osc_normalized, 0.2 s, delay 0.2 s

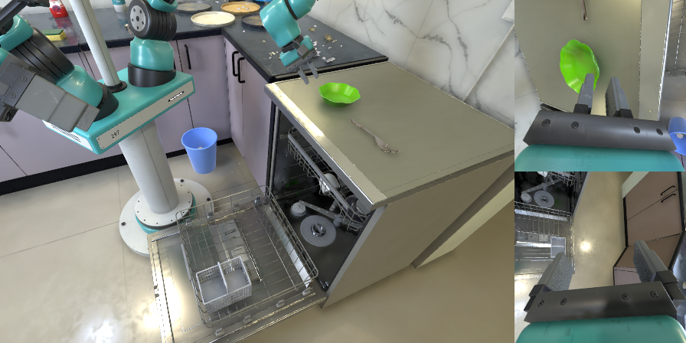R 538 -383 935, 69 37 -62, 72 -42 55, 94. L 645 231 769, 60 14 -79, -68 -44 -59, 21. Camera 881 -514 1128, -34 61 -72, 86 50 2

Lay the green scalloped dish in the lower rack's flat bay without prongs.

[0.000, 0.000, 0.000, 0.000, 0.000, 0.000, -1.00, 0.016, 0.094, -0.097, 0.000, 0.000, 0.000, 0.54]
